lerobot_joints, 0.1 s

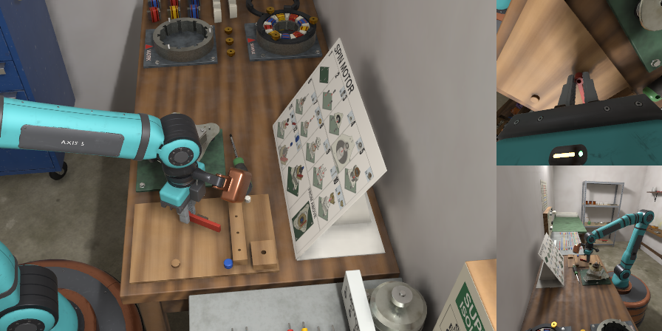R joints 12 -16 129 0 68 41, 454 -83 832, 0 0 -100, 80 60 0, 15. Camera 233 -841 1801, 30 62 -73, 89 -46 -1
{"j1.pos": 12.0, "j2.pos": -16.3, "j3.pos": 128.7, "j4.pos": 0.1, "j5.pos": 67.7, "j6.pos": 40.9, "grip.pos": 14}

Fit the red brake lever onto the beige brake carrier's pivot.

{"j1.pos": 9.9, "j2.pos": -17.7, "j3.pos": 125.4, "j4.pos": -0.1, "j5.pos": 72.2, "j6.pos": 40.8, "grip.pos": 8}
